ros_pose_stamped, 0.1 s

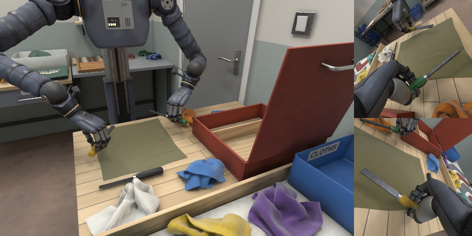R 463 -185 862, 0 -1 -100, 45 89 0, 18, tips 16 29 124, 21 62 126, 4 62 125, -12 61 122, -28 58 109. L 409 141 876, 0 0 -100, -40 91 0, 17, tips 16 -31 123, 20 -64 125, 4 -62 125, -12 -61 121, -28 -60 109. Base. Camera 1165 -195 1304, -81 37 -46, 41 91 1
right_pose: {position: {x: 0.4626, y: -0.1847, z: 0.8624}, orientation: {x: 0.231, y: 0.973, z: -0.003, w: 0.002}}
right_gripper: {position: 0.0175}
right_thumb: {thumb_x: 0.0155, thumb_y: 0.0293, thumb_z: 0.1239}
right_index: {index_x: 0.0211, index_y: 0.0621, index_z: 0.1258}
right_middle: {middle_x: 0.0041, middle_y: 0.0617, middle_z: 0.1249}
right_ring: {ring_x: -0.0123, ring_y: 0.0608, ring_z: 0.1219}
right_little: {little_x: -0.0277, little_y: 0.0583, little_z: 0.1091}
left_pose: {position: {x: 0.4093, y: 0.1405, z: 0.8756}, orientation: {x: 0.207, y: -0.978, z: 0.000, w: 0.002}}
left_gripper: {position: 0.0169}
left_thumb: {thumb_x: 0.0165, thumb_y: -0.0310, thumb_z: 0.1233}
left_index: {index_x: 0.0203, index_y: -0.0636, index_z: 0.1249}
left_middle: {middle_x: 0.0045, middle_y: -0.0622, middle_z: 0.1249}
left_ring: {ring_x: -0.0120, ring_y: -0.0608, ring_z: 0.1213}
left_little: {little_x: -0.0277, little_y: -0.0599, little_z: 0.1090}
base: {forward: 0.0000, left: 0.0000, turn_left: 0.000}

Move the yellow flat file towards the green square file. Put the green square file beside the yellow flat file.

right_pose: {position: {x: 0.4484, y: -0.1723, z: 0.8639}, orientation: {x: 0.301, y: 0.953, z: 0.000, w: 0.001}}
right_gripper: {position: 0.0026}
right_thumb: {thumb_x: 0.0154, thumb_y: 0.0536, thumb_z: 0.1154}
right_index: {index_x: 0.0201, index_y: 0.0475, index_z: 0.1208}
right_middle: {middle_x: 0.0044, middle_y: 0.0560, middle_z: 0.1228}
right_ring: {ring_x: -0.0123, ring_y: 0.0574, ring_z: 0.1206}
right_little: {little_x: -0.0276, little_y: 0.0582, little_z: 0.1091}
left_pose: {position: {x: 0.4053, y: 0.1393, z: 0.8804}, orientation: {x: 0.271, y: -0.963, z: 0.000, w: 0.000}}
left_gripper: {position: 0.0021}
left_thumb: {thumb_x: 0.0167, thumb_y: -0.0611, thumb_z: 0.1104}
left_index: {index_x: 0.0205, index_y: -0.0446, index_z: 0.1180}
left_middle: {middle_x: 0.0048, middle_y: -0.0521, middle_z: 0.1208}
left_ring: {ring_x: -0.0121, ring_y: -0.0569, ring_z: 0.1201}
left_little: {little_x: -0.0275, little_y: -0.0606, little_z: 0.1091}
base: {forward: 0.0001, left: 0.0000, turn_left: 0.000}
